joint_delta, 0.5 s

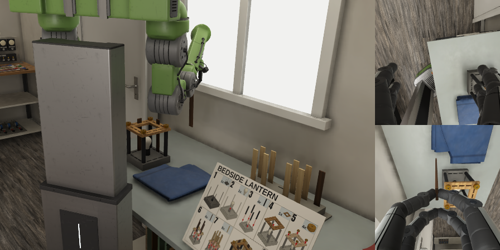R joints -1 0 83 44 118 165 -34, 554 -138 412, 14 21 -97, -84 54 0, 0, tips 18 -8 146, 18 7 146, -18 5 145, -18 -4 145. L joints 30 -4 81 41 106 164 -146, 469 422 341, 0 -1 -100, 75 -66 0, 126, tips 18 74 147, 18 -74 147, -18 -74 147, -18 74 147. Torso joints 846. Base. Camera -1037 -604 826, 90 26 -34, 29 -95 4

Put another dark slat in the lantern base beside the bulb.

R303531419580464500679500t500525485i500463474m500468478r500533477 L500501499500501500500500 B500500500
